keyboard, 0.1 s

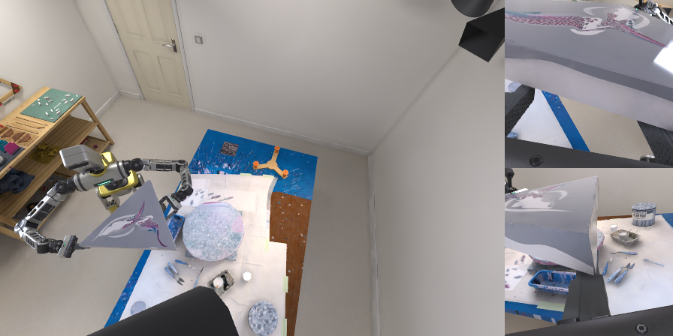R -825 1370 334, 99 15 6, 8 -8 -99, 0. L -471 1370 548, -71 23 -66, -67 7 74, 110. Base. Camera 2489, 6 83 55, 100 -7 0

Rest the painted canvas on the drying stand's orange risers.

-
